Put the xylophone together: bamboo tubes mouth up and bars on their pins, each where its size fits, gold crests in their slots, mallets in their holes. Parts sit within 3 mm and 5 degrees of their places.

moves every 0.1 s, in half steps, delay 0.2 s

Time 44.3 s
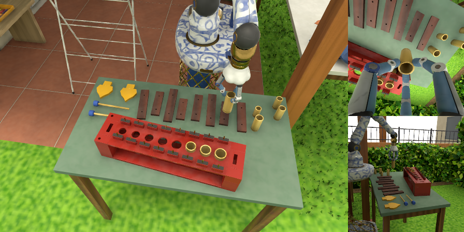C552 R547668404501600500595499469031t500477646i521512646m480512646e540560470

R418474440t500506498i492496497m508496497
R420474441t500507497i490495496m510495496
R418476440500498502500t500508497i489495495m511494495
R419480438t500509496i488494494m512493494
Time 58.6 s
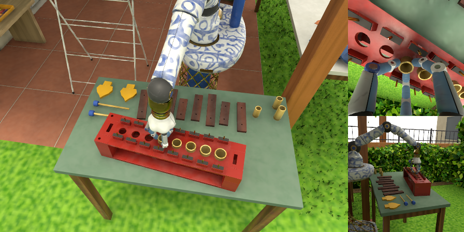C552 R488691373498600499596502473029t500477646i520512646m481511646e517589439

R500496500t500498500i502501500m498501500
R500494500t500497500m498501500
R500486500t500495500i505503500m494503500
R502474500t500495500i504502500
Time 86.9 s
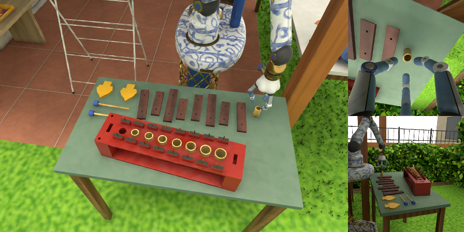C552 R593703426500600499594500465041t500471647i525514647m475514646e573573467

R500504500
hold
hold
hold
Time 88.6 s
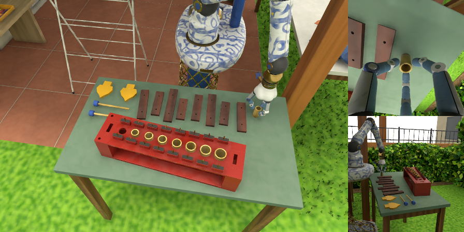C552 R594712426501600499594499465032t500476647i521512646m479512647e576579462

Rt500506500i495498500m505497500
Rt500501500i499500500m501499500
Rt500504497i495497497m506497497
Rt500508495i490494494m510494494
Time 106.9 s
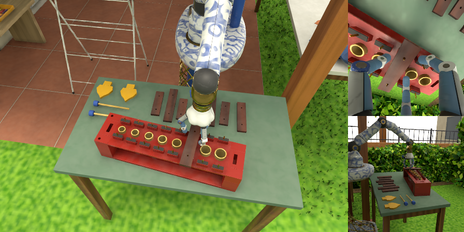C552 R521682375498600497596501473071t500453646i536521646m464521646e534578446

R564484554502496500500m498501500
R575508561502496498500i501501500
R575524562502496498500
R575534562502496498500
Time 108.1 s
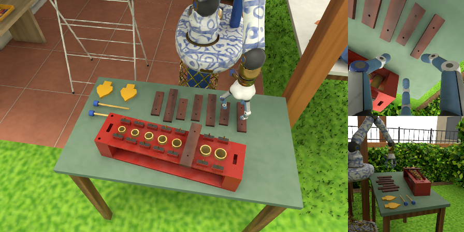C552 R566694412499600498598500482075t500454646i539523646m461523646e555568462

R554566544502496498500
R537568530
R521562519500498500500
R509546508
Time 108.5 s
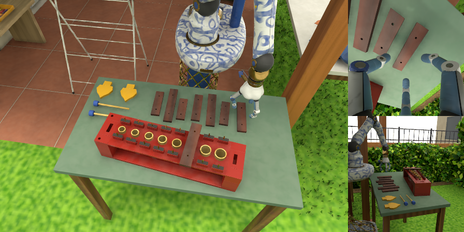C552 R578708422500600500599500485075t500454646i539523646m461523646e564574458

R504530503
R502514500
hold
hold
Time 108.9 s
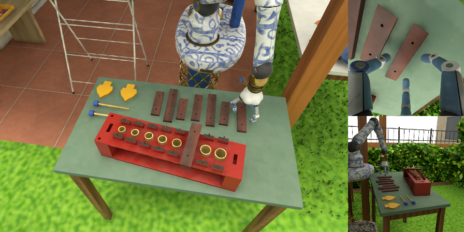C552 R579716423500600499599500485075t500454646i539523646m461523646e567579455

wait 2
R498506502t500505500i496497500m504498500
R498514502
R500524500500500498500t500505500m504498500
R500530500t500502500i498499500
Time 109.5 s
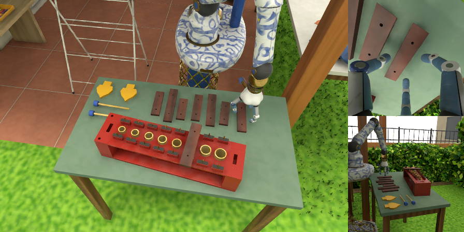C552 R579717423500600499599500485072t500456646i538522646m462522646e567580454

R500528500t500505499i493496499m507496499
R502518500t500501500i499499500m502499500
R500508500t500505499i494497499m506496499
Rt500499501i502501501m498501501
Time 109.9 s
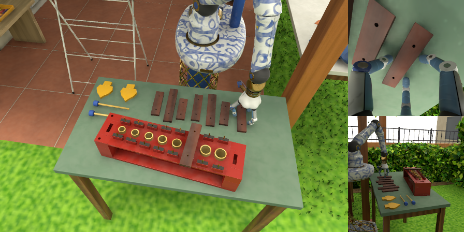C552 R579723423501600499599499485061t500461646i533519646m467519646e568584450

hold
Rt500497501m496502501
Rt500502500i498499500m501499500
Rt500505500i496498500m504498500
hold
Rt500505500i496498500m504498500
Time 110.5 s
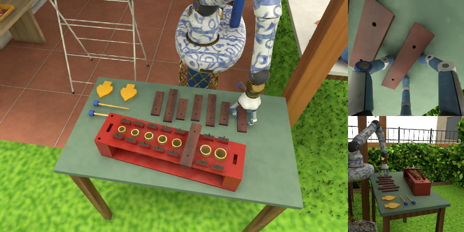C552 R579723423501600499599499485059t500462647i532519646m467519646e568584450

Rt500499500i501500500m504497500
Rt500499500i501500500
Rt500502500i499499500m500499500
R500502502500500500500t500506499i494496499m505497499
Rt500510498i489493497m510494497
Rt500512497i487492496m513492496
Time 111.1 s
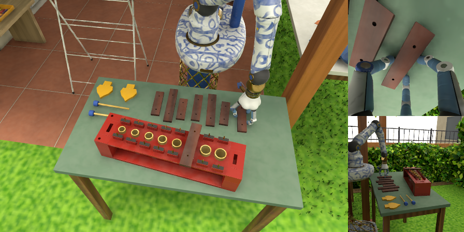C552 R579723423501600499599499485054t500463647i530518647m471517647e568584450

Ri491493496m509493496
Rt500513497i494493498m505492498
Ri498493499m502492499
Ri499492499m501492499
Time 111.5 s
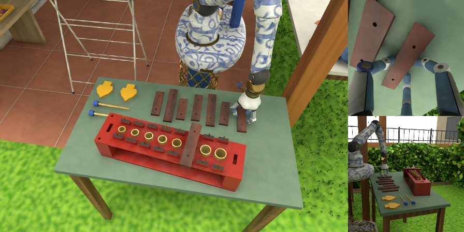C552 R579723423500600499599500485042t500464647i520516644m480516644e568584450

hold
R502500500i500491498m501491498
R500490500
R500476500
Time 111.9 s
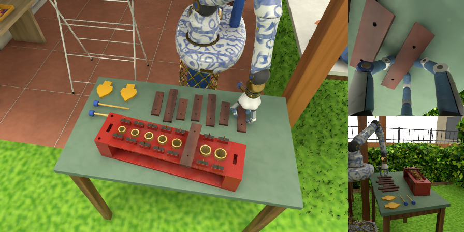C552 R579723423500600499599500485042t500464647i521515645m479515645e568584451

R496454499t500514496i501491499m499491499
R493434496
R482416488500502500500
R470408479
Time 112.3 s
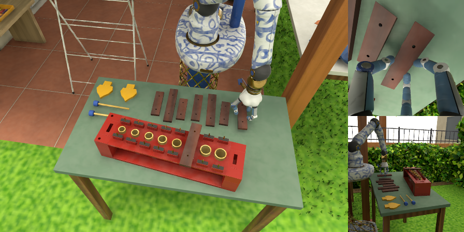C552 R579713423501600499599499485042t500464647i521514645m479515645e565577455

R455412468500504500500e461454539
R445420460
R438430453502504502500
R429442449502504502500
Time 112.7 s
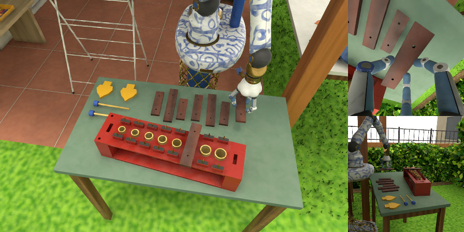C552 R570694416501600498599499483042t500464647i521514645m479515645e555566464

R423452445
R422460443500504500500
R420464441
R418468440500504500500
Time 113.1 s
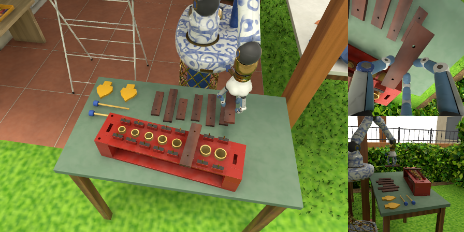C552 R553683404501600499598499480042t500464647i521514645m479515645e547564464

R418468442500504500500
R418468442500504502500
R420470443500504502500
R418470440500504500500
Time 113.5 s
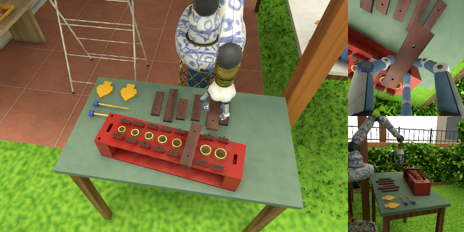C552 R535676392500600500597500477042t500464647i521514645m479515645e539567459

R416472440498504500500
R418476440498504502500
R420494443
R423516445500502500500
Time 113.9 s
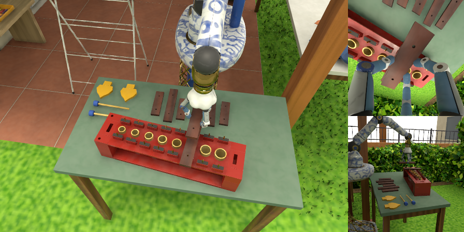C552 R517669378500600500597500474042t500464647i521514645m479515645e532573451

R443540460500504500500e476552456
R466556477
R488548489
R496530497
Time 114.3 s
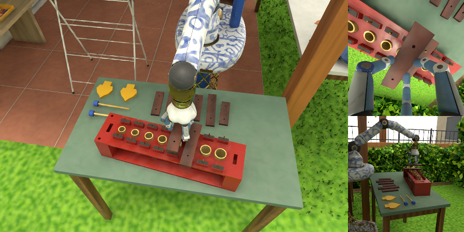C552 R504677369500600500596500473042t500464647i521514645m479515645e525584442

R500514502
R500504502
hold
hold
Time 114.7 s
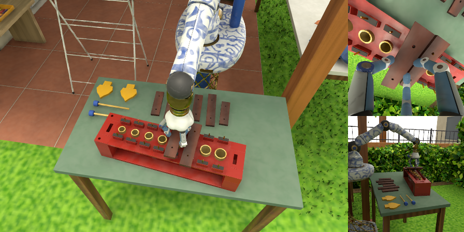C552 R503681369500600500596500473042t500464647i521514645m479515645e525586440

hold
R504502501499502504500
R506508499499502506500
R504512499
R502514500
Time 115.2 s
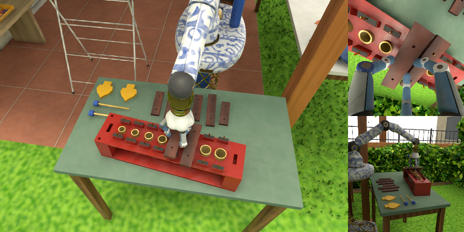C552 R504682369497600499596502472042t500464647i521514645m479515645e526586440

R500512502
R500510502
R500510500
R500510500
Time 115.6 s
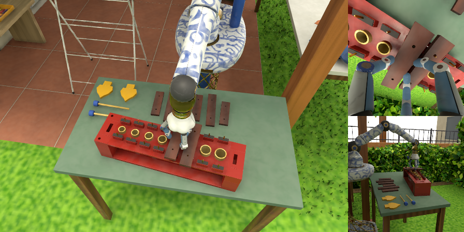C552 R504685369497600499596502472042t500464647i521514645m479515645e526587440

hold
hold
hold
hold
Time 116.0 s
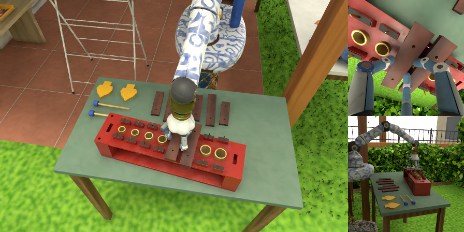C552 R504686369497600499596502472042t500464647i521514645m479515645e526587439

hold
R500502500t500508498i500497500m500496500
Rt500499500i499500500m501500500
Ri501500500m499500500
R500496500t500499500i502500500m498500500
Rt500499500i503501500m497501500
R500494500t500498500i504501500m497501500
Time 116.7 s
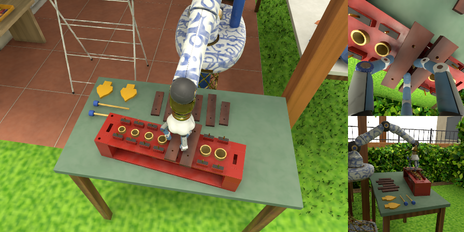C552 R504687369497600499596502472045t500461647i521515645m479515645e526587439

R500486500t500492499i512506500m488506500
R500474502t500494499i512505501m488505501
R498456512500498500500t500498499m490504501
R493442525t500502500m494502501
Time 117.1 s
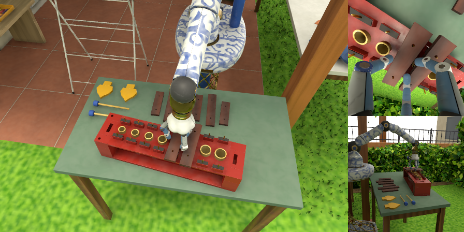C552 R504684369497600499596502472058t500456647i529518645m472519646e526586440

R483452554500496500500t500503500
R475474583i502500500
R472502596502496498500m499500500
R472524598502494498500
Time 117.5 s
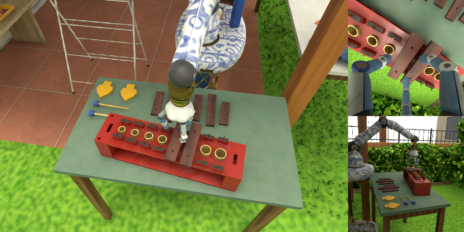C552 R501674378497600498597502474068t500457647i535521646m464521647e526574450

R470534596502494498500e492470539
R470536596502496498500
R472536594502494500500
R470536596502494500500
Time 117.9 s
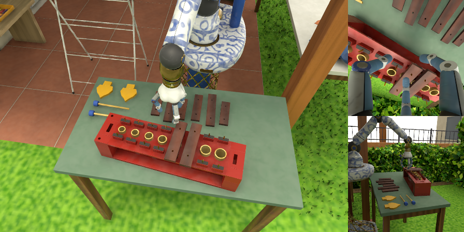C552 R495680399498600499597501478068t500458647i537521646m463521647e523567459

R472538596502496498500
R472540594500496498500
R473544590500496500500
R474552587502496500500
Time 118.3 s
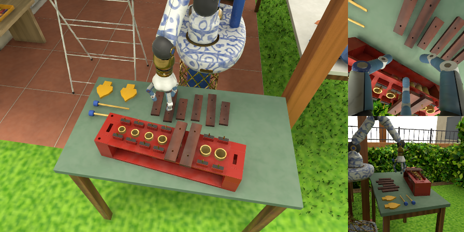C552 R488688420499600499598501481068t500458647i537521646m463521647e517564466

R476564577502496500500
R481574563500496500500
R487576542500496500500
R493568525
